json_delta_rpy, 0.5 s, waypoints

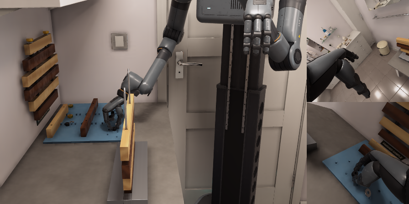R 358 -417 28, 9 10 -99, 77 -63 0, 6, tips 16 30 124, 25 60 125, 6 44 69, -13 41 61. L 509 216 464, 0 0 -100, -94 -33 0, 96, tips 17 13 122, 29 -106 123, 6 -107 125, -18 -107 121. Camera 1424 490 627, -79 -51 -33, -54 84 -2

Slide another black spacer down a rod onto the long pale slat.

{"right": {"position": {"x": 25.4, "y": 15.7, "z": 70.6}, "rotation": {"roll": 0.0, "pitch": -0.1, "yaw": 1.0}, "grip": 0.00, "thumb": {"thumb_x": 1.3, "thumb_y": 7.3, "thumb_z": -1.7}, "index": {"index_x": -1.0, "index_y": -7.8, "index_z": -2.1}, "middle": {"middle_x": 0.0, "middle_y": 0.0, "middle_z": -1.7}, "ring": {"ring_x": 0.0, "ring_y": 0.8, "ring_z": -0.9}}, "left": {"position": {"x": 0.1, "y": -0.1, "z": 0.0}}}
